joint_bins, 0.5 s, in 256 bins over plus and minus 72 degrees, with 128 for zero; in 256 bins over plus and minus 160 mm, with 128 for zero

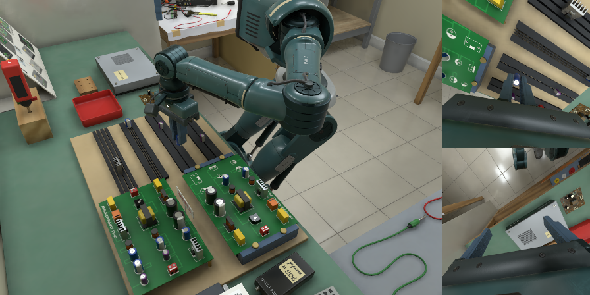R joints 117 55 -98 112 -71 97 -122, 401 -229 208, 0 0 -100, 0 100 0, 110. L joints 86 77 -84 120 -90 93 80, 372 339 89, 0 1 -100, 60 -80 -1, 15. Torso joints 334. Base. Camera 372 1035 656, -12 -74 -66, -99 15 0

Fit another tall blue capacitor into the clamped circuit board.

128 128 128 128 128 128 128 255 125 150 132 123 129 127 172 0 128 128 128 128
